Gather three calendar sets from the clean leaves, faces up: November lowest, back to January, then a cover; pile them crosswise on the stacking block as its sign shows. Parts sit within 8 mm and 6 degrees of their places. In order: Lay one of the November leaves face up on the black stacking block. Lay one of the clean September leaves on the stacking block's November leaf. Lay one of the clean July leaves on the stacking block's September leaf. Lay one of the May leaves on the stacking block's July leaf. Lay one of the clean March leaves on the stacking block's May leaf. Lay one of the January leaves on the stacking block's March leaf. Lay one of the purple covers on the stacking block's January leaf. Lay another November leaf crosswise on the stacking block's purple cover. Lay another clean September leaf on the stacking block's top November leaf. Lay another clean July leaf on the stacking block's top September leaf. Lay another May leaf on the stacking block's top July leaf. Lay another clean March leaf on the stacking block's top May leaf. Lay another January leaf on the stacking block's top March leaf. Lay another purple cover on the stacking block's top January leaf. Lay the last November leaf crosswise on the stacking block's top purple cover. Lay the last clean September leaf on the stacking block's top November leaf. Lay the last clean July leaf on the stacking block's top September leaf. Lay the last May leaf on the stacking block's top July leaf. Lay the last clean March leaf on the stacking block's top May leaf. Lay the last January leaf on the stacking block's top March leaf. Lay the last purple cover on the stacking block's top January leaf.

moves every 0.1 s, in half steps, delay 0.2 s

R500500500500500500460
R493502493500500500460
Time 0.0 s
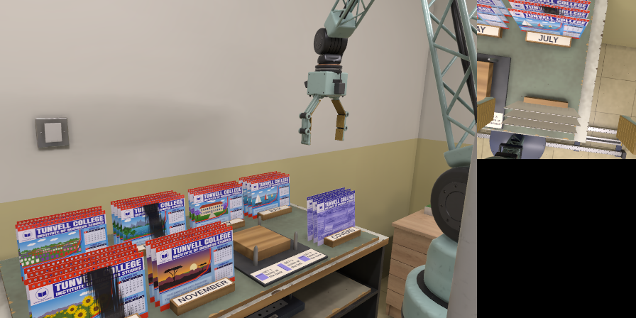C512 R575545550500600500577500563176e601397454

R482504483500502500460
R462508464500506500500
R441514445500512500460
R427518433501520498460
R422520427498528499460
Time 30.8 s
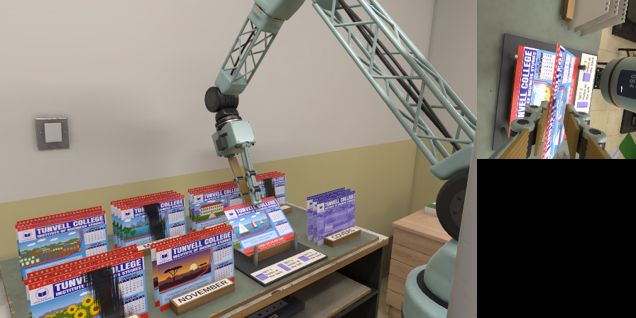C512 R511587507530588463555452432026e540430479

R487552515
R489542512
R493530510
R493520510
R492512512
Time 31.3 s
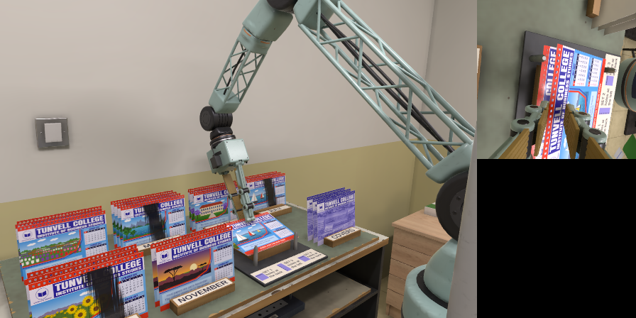C512 R507601512530588463555452432026e534439486

R490504510
R492500509
hold
hold
hold
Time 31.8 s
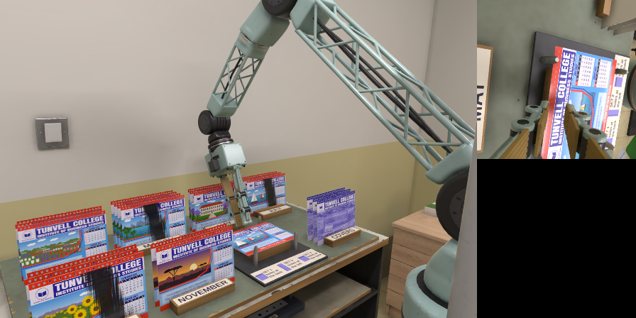C512 R505603514530588464556453431026e533440487

R500486500
R499470502502500501483
R492446509505500506500
R485434519509500508500
R481438524512500508500
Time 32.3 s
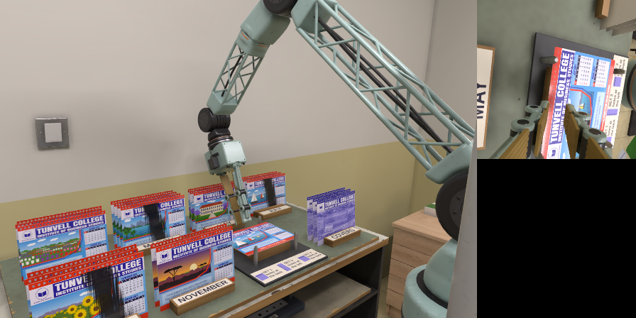C512 R505599514529589465556454431024e536436484

R479454524512500508500
R481468521508500506500
R482470522507500507500
R473464532510500510500
R461452543515500513500
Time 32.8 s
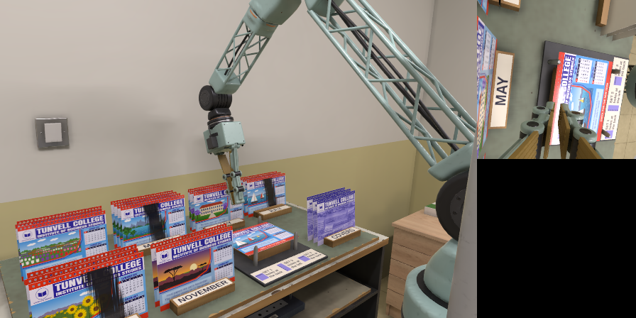C512 R500586520522594473559465427008e541428478

R447452556521500515500
R441462561521500515500
R441476557519500515500
R449492550515498513500
R463502536
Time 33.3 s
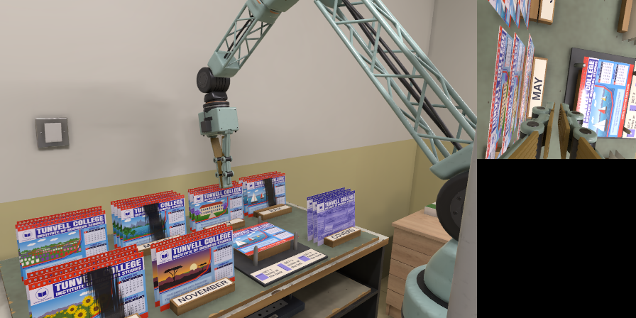C512 R487575533511598487562483424008e544424474

R478506521507500505500
R490504510
hold
hold
R500502500
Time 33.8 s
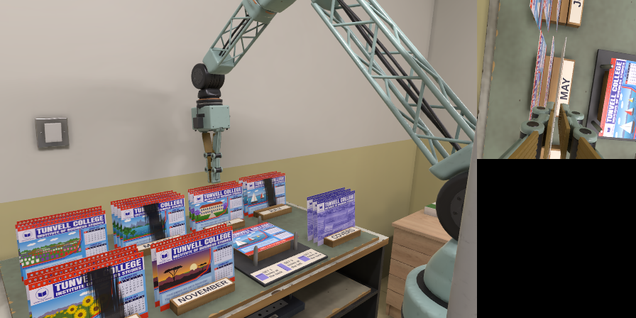C512 R480575539507599492563490423008e542425475

R500502500
R505508503
R513516506
R518524510
R519530511
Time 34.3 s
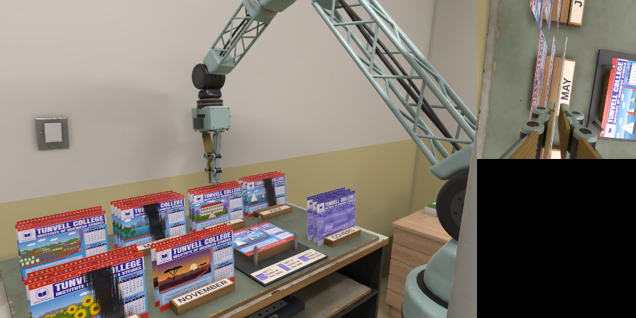C512 R481576540506600493563490423008e543426475

R516528509
R511524505
R504514501500500500500
hold
hold
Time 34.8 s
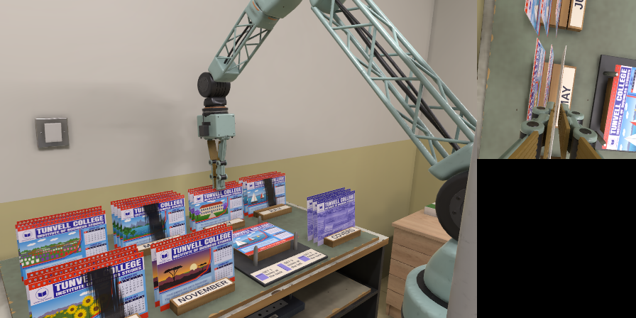C512 R485583542506600492563490423008e543428479

R500500500500500500492
hold
hold
hold
R499498502
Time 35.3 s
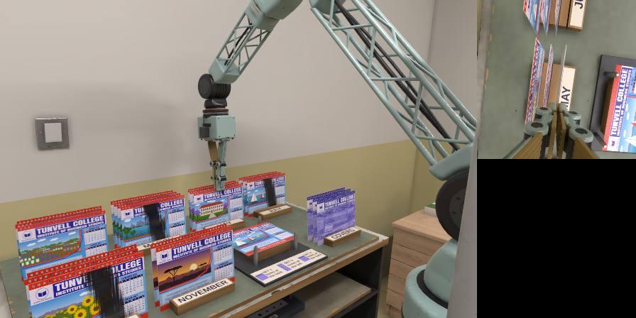C512 R485583542506600492563490423000e543428479

R499486502
R499468502
R499442502
R502426497498500499500
R516428477495500494500
R532440457488500489500
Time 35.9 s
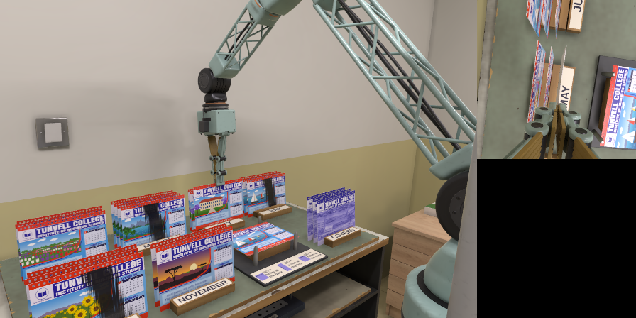C512 R484575542506600493563491423000e546424475

R547464435483500486500
R557484420480500484500
R563502412478500482500
R565508413478500482500
R565514413478500482500
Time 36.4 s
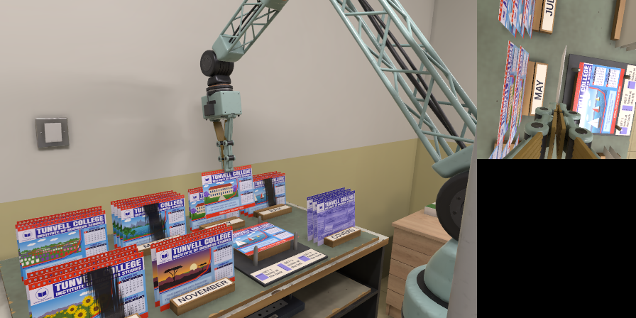C512 R495564528514597483562478425000e551417469

R563520415476500481500
R560526420478500482500
R553532430480500486500
R539536447
R523538467493500495500
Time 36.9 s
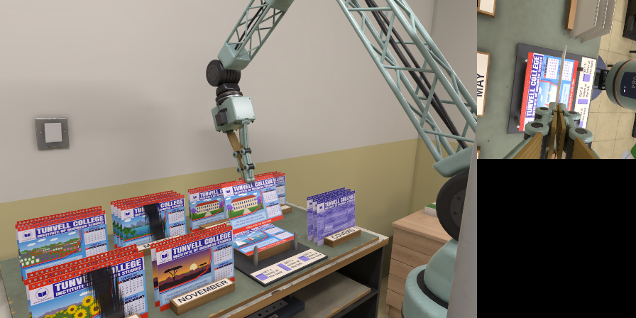C512 R512568507527591468558458430000e551417468

R510532485
R502524497
R500512500
R500504500
hold
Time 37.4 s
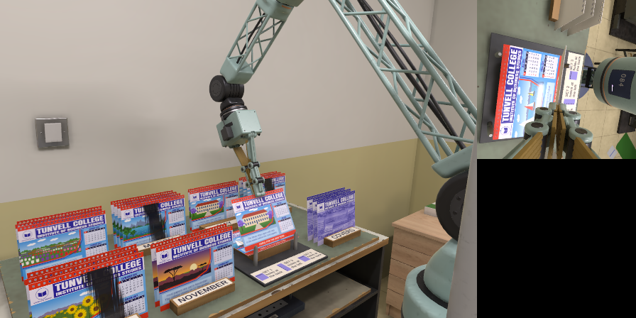C512 R516576501530588464556453432000e548419470

hold
R500500500500500500520
hold
hold
hold
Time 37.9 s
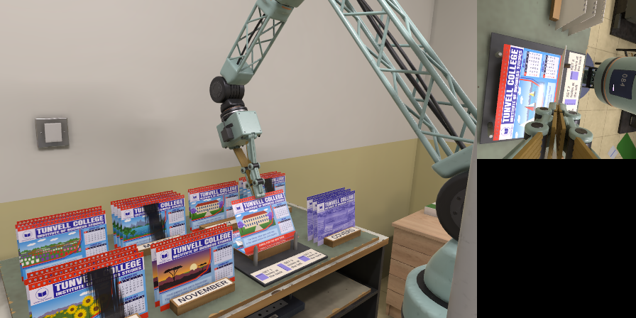C512 R516576501530588464556453432017e549419470

R499502502
R494510508
R486522517
R479540527
R476554532
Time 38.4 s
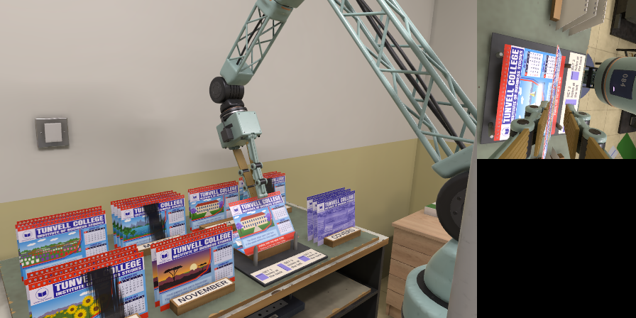C512 R515578502530588464556453432026e547421472

R477562530
R480564525
R482562522
R485558519
R488546514
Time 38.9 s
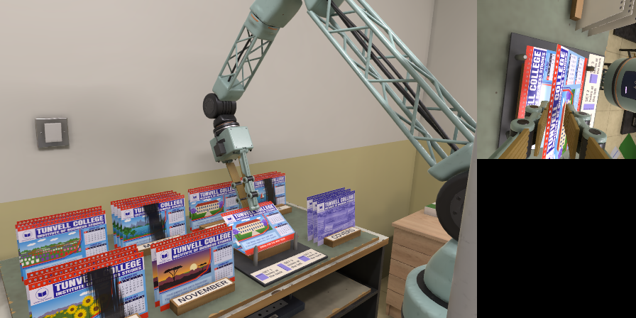C512 R509592509531588463556452432026e538433482

R490534510
R492524509
R493518510
R493508510
R492502512
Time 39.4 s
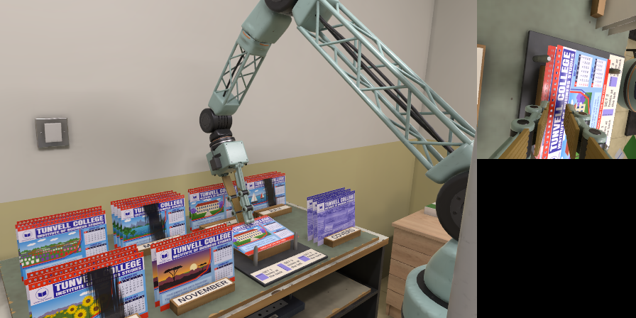C512 R506602512530588463556452432026e534440487

R493498507
hold
hold
hold
R500486500
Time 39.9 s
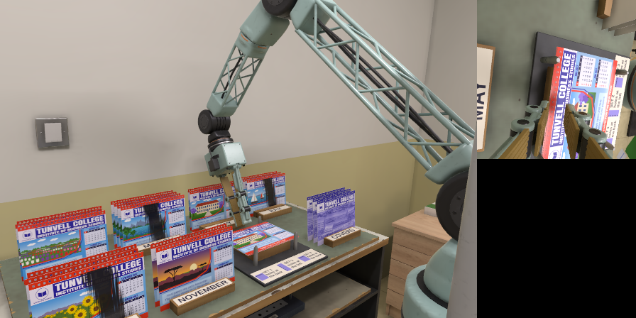C512 R505603514530588464556453432026e533440487

R493468500500500500483
R471448497503500502500
R446438494507500505500
R432438490508500506500
R429450490508500506500
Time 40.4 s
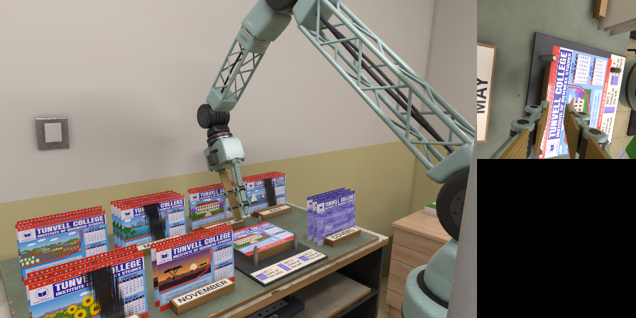C512 R501595514529589465557455431020e535435482

R440466492505500506500
R452476496505500506500
R458480498505502506500
R453478494505502506500
R435472492507500507500
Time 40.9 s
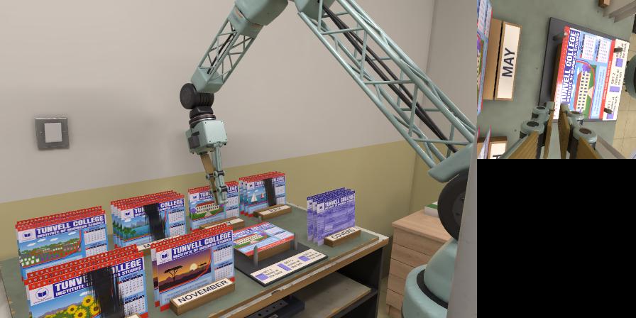C512 R484584511524593472559463428008e532431473

R417464489510500510500
R404462488512500511500
R399466489512500511500
R396474489511500512500
R397480487513500513500
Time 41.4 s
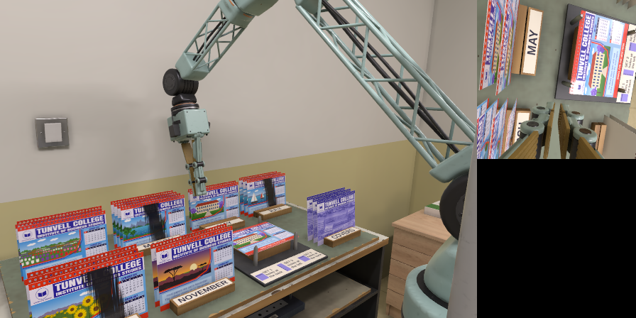C512 R465576509518596480561473426008e527430465

R395490486513500513500
R395500486514500512500
R406510491510500510500
R425514492506500509500
R450518495
